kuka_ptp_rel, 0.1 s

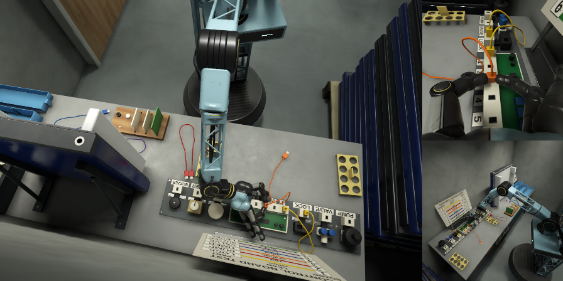R joints 16 64 1 82 -104 -58 131, 892 4 62, 35 76 -54, 91 -41 1, 13, tips 0 -21 158, 30 126 155, 0 15 160, -30 123 159. Torso joints 464. Base. Camera 993 -209 1140, -36 3 -93, 15 99 -3

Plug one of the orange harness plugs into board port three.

GRIP(13.1)
SET_thumb({thumb_x 0.0, thumb_y -1.1, thumb_z 1.1})
SET_middle({middle_x 0.0, middle_y 1.1, middle_z 1.1})
